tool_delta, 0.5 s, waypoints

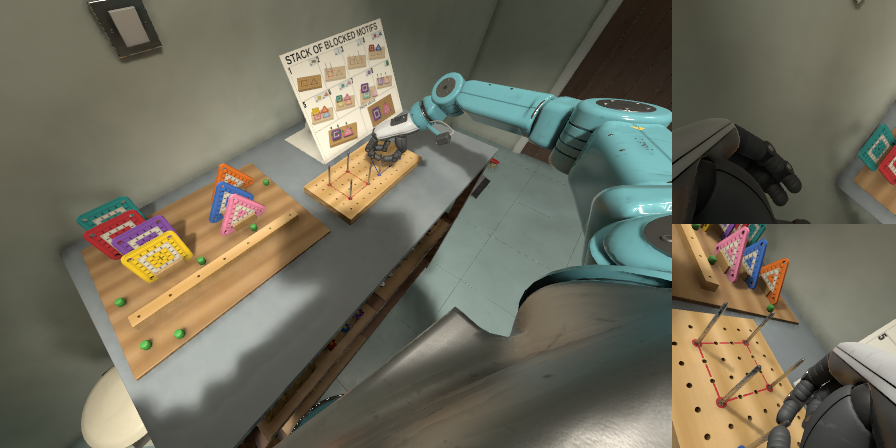R 120 451 564, -12 99 2, -97 -12 21, 0, tips 18 35 106, 19 54 108, 7 44 66. L -504 142 144, 0 100 0, 55 0 -83, 23, tips 15 -28 124, 24 -65 125, 6 -65 125. Base. Head -33 52. Camera 525, 0 79 61, 100 0 0

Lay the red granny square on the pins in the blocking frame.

R500500500500500500510t500494500i499510499m500501506 L500500500500500500501t500501500i500500500m500500500 B500500500
